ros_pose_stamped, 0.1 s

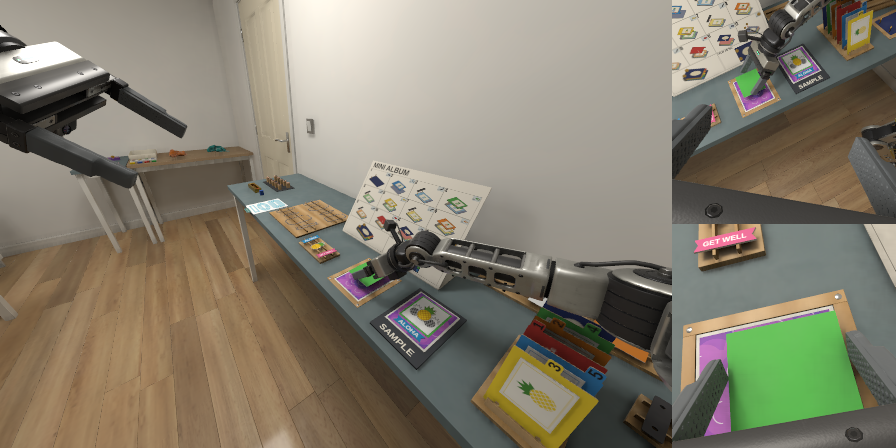R 631 -170 835, 62 34 -71, 49 -87 0, 95. L 440 178 1204, 13 -78 -61, -95 8 -31, 110. Base. Camera 131 -11 1247, 88 -10 -46, -12 -99 0
right_pose: {position: {x: 0.6312, y: -0.1698, z: 0.8346}, orientation: {x: -0.894, y: -0.233, z: -0.372, w: 0.096}}
right_gripper: {position: 0.0953}
left_pose: {position: {x: 0.4402, y: 0.1777, z: 1.2043}, orientation: {x: 0.557, y: -0.704, z: 0.387, w: 0.211}}
left_gripper: {position: 0.1100}
base: {forward: 0.0000, left: 0.0000, turn_left: 0.000}

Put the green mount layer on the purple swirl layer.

right_pose: {position: {x: 0.6299, y: -0.1645, z: 0.8273}, orientation: {x: -0.894, y: -0.233, z: -0.372, w: 0.096}}
right_gripper: {position: 0.0925}
left_pose: {position: {x: 0.4401, y: 0.1776, z: 1.2045}, orientation: {x: 0.556, y: -0.705, z: 0.387, w: 0.210}}
